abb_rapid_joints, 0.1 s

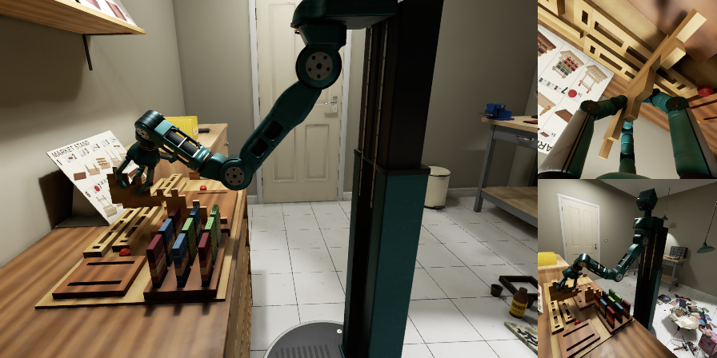R joints 8 33 95 -38 -91 -102, 633 -143 158, 49 -5 -87, -1 100 -6, 23, tips 0 -8 152, 22 13 153, -22 13 153. Torso joints 657. Base. Camera 251 776 472, -5 -95 -32, -100 6 -3
MoveAbsJ [7.9,32.9,94.7,-38.3,-90.9,-102.0], vmax, fine, tool0;
g_MoveTo 22.5;
Set_thumb [0.0,-8.4,152.3];
Set_index [21.7,12.5,153.0];
Set_middle [-21.8,12.6,152.6];
Set_torso [657.0];
Set_base [0.0,0.0,0.0];

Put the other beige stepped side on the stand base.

MoveAbsJ [14.5,28.6,101.9,-34.9,-89.6,-108.2], vmax, fine, tool0;
g_MoveTo 7.7;
Set_thumb [0.0,8.7,143.1];
Set_index [12.1,6.7,148.9];
Set_middle [-11.4,6.9,147.9];
Set_base [0.2,0.0,0.0];
